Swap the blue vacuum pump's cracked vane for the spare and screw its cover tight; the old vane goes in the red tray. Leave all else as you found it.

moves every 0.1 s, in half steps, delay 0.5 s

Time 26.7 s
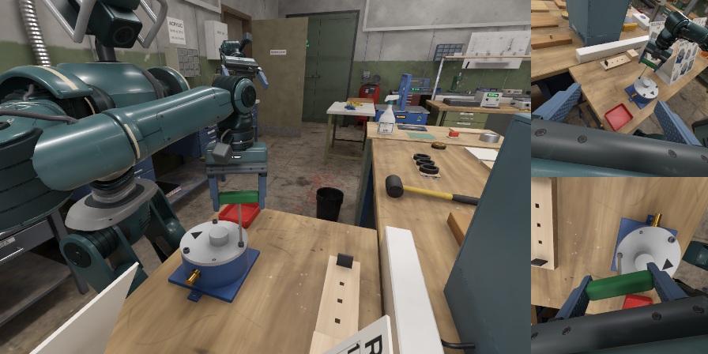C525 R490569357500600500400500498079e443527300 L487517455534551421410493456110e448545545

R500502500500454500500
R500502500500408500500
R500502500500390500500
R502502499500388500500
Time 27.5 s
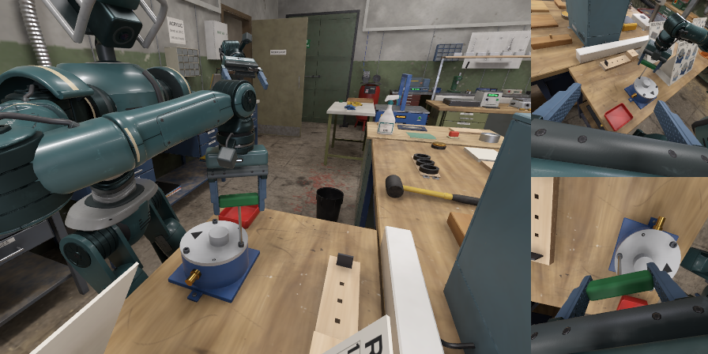C525 R490571357500600500404500472079e443527300 L487517455534551421410493456110e448545545

R501502502500388500500
R501502502500388500500
R500502500500390500500
R500502500500390500500
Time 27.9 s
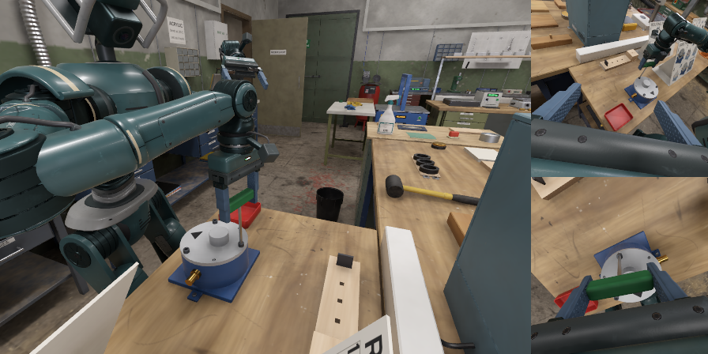C525 R490571357500600500455500411079e443528300 L487517455534551421410493456110e448545545

R500502500500390500500
R501502502501390502500e499494498
R500502500501390502500
R500502500500390500500
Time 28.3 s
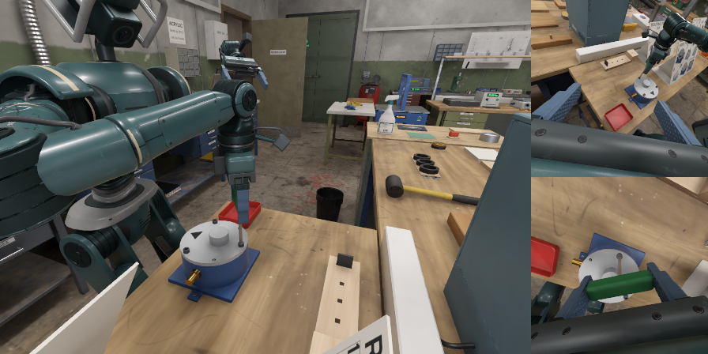C525 R490571357500600500535500406079e443528300 L487517455534551421410493456110e448545545

R500502500500390500500
R500502500500390500500
R500502500500390500500
R500502500500390500500
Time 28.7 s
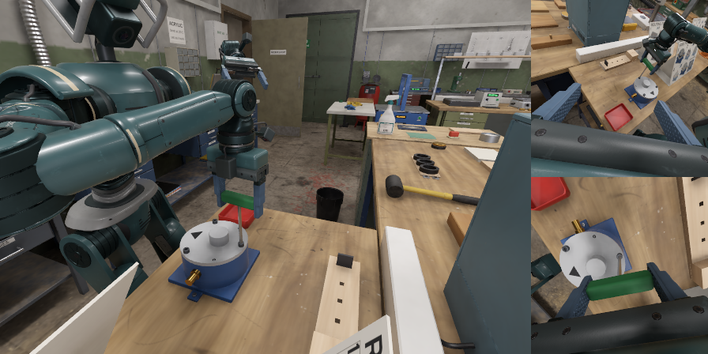C525 R490571357500600500592500462079e443528300 L487517455534551421410493456110e448545545

R500502500500390500500
R500502500500390500500
R500502500501390502500
R502502499501390502500e500496500
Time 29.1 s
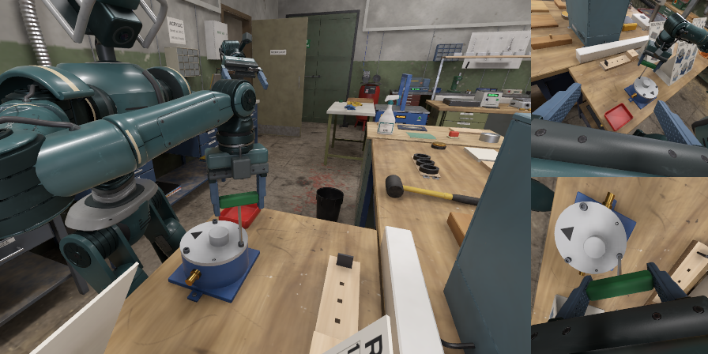C525 R489571357500600500591500541079e443528300 L487517455534551421410493456110e448545545

R500502500500390500500
R500502500500398500500
R500502500500436500500
R500502500500476500500
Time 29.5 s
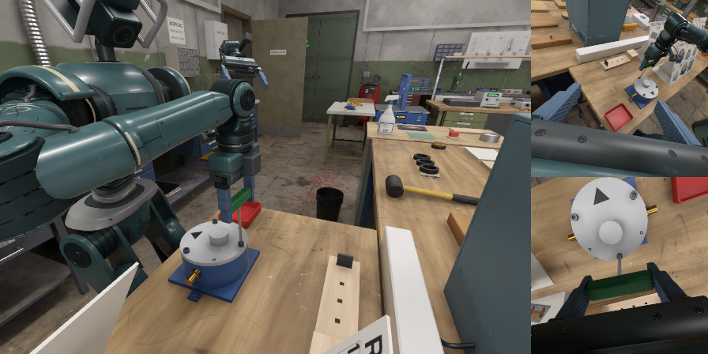C525 R489571357500600500532500595079e443529300 L487517455534551421410493456110e448545545

hold
hold
R500494500500518500500
R500488500500540500500
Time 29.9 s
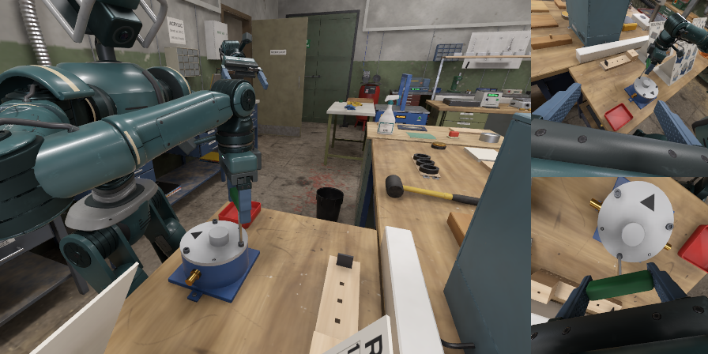C525 R489571357500600500458500591079e443529300 L487517455534551421410493456110e448545545

R501488502500570500500
R501492502500596500500
R500496500500604500500e499494498
R500500500502604499500
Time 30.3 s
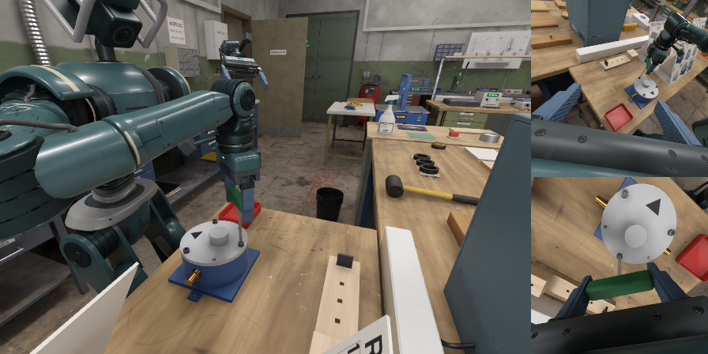C525 R489571357500600500455500589079e443529300 L487517455534551421410493456110e448545545

R500500500502604499500
R501500502500602500500
R501500502500602500500
R500500500499602498500e500494500
